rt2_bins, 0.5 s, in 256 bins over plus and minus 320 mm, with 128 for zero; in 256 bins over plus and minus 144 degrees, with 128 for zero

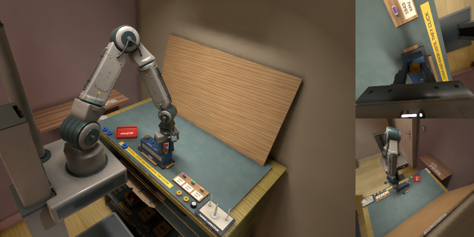R 416 -85 910, 1 1 -100, -97 26 0, 36. Base. Camera -179 -739 1700, 59 58 -56, 73 -68 7

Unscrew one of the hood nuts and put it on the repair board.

0 128 128 128 128 129 74 171 128 128 128
